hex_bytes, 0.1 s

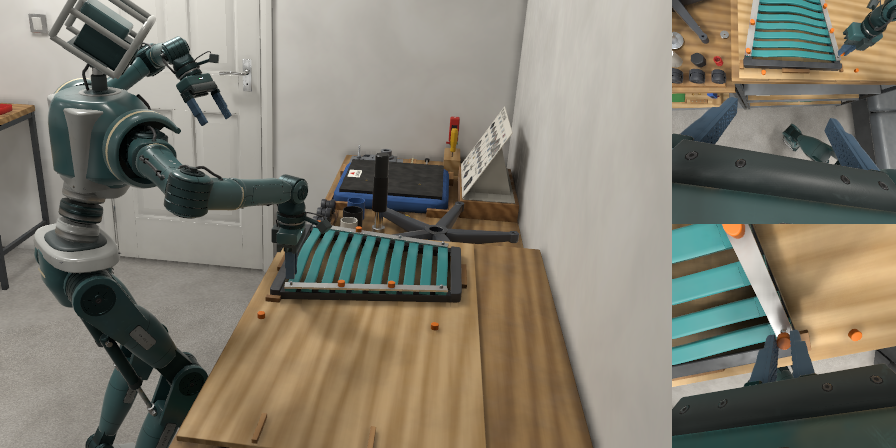R -86 760 1528, 0 100 -1, -15 0 -99, 17. L -316 481 1895, 53 80 -29, -39 -7 -92, 110. Base. Camera 1641, 1 38 92, 100 -3 0

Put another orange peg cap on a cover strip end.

7FE801848800800800FFF800800800800800800000800800800
